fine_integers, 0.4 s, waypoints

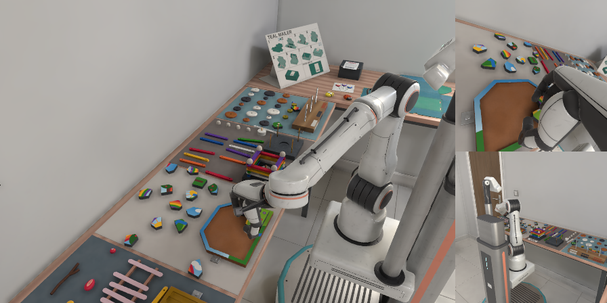R 373 324 42, 10 2 -99, 76 -65 7, 23, tips 24 35 155, 24 98 156, 9 62 102, -14 57 88, -31 56 81. Camera 87 960 787, 38 -73 -57, -89 -46 -1
37293,32426,4161,28247,13017,1575,2314,2391,3529,15500,2411,9791,15642,892,6155,10216,-1376,5726,8794,-3068,5601,8051

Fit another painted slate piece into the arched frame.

40560,43267,4080,24377,19918,1389,2292,2385,3516,15503,2336,9815,15664,892,6151,10526,-1369,5717,9326,-2967,5513,8383
